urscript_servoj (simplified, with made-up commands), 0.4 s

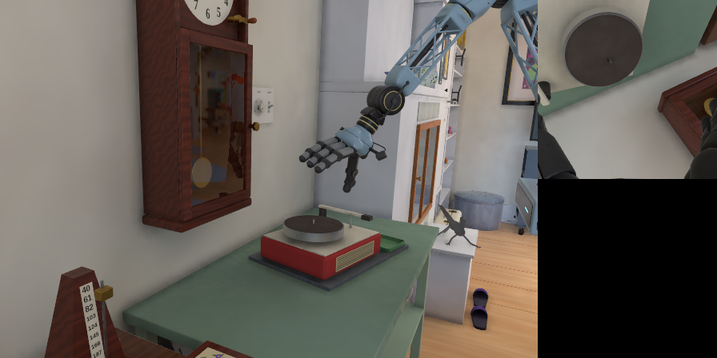R joints 22 22 41 126 152 -5 147, 674 201 998, 46 32 -83, 19 88 44, 152, tips 0 -120 155, 30 118 160, 0 118 160, -30 118 160. Torso joints 471. Camera 333 1314 1220, 42 -89 -19, -90 -43 2
servoj([0.3892, 0.3898, 0.7168, 2.2019, 2.6481, -0.0849, 2.5714])
rq_move(0)
set_thumb([0.000, -0.120, 0.155])
set_index([0.030, 0.118, 0.160])
set_middle([0.000, 0.118, 0.160])
set_ring([-0.030, 0.118, 0.160])
set_torso([0.471])

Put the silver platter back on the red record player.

servoj([0.4401, 0.3605, 0.7552, 2.2409, 2.6512, -0.0238, 2.5652])
set_thumb([0.000, -0.119, 0.155])
